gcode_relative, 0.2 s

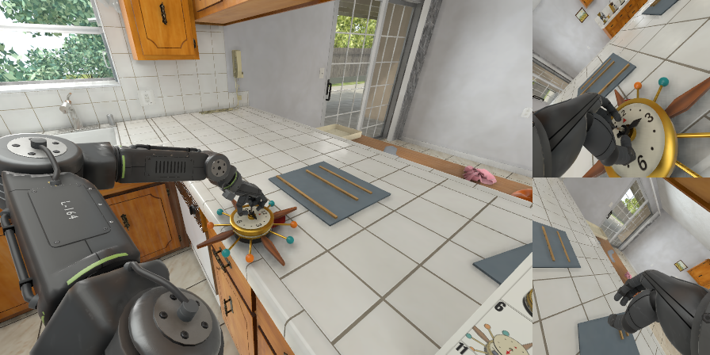R 650 91 342, 19 6 -98, 85 49 19, 22, tips 13 22 105, 20 56 106, 5 57 105, -8 33 56, -18 32 50. L 359 541 68, 1 0 -100, -100 3 -1, 15, tips 14 -20 90, 14 -59 92, 5 -37 62, -8 -33 55, -18 -33 50. Base. Head 56 29. Camera 103 79 478, 48 73 -48, 83 -55 0

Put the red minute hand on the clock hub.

T1 G91 G1 X0.0 Y0.0 Z0.0 A0.0 B0.0 C0.0 S22.4
T2 G91 G1 X0.0 Y-0.3 Z21.3 A0.0 B0.0 C0.0 S15.6
